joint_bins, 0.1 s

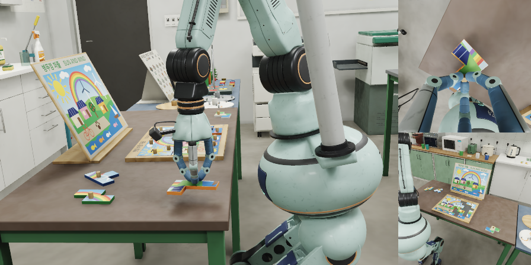R joints -48 12 134 -17 28 148, 202 256 61, 0 1 -100, 8 -100 -1, 6, tips 0 -12 146, 9 5 146, -10 6 146. Torso joints 195. Base. Camera 96 1158 402, 10 -96 -26, -99 -9 -6

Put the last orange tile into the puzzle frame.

138 122 133 131 127 115 0 128 128 128 128 128 128 128 128 128 128 128 128 128
